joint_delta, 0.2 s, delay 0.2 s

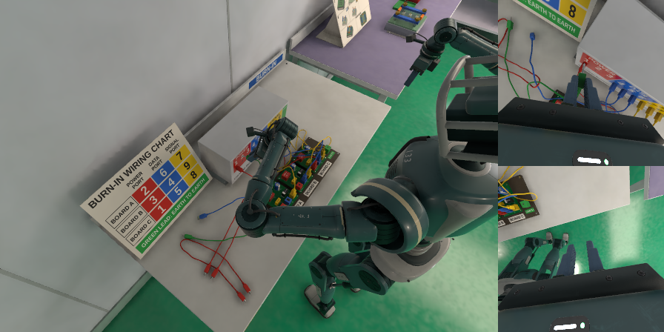R joints 114 79 -92 114 102 -104 21, 377 -368 339, 9 2 -100, 28 -96 1, 22. L joints 69 51 -70 113 49 -101 92, 501 284 209, 39 33 -86, 63 -77 -1, 13. Torso joints 460. Base. Camera -2 655 1055, 46 -33 -82, -57 -82 1

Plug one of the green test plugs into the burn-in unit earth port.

R499501499501499502499500 L541302467394477474509487 T501 B500500500
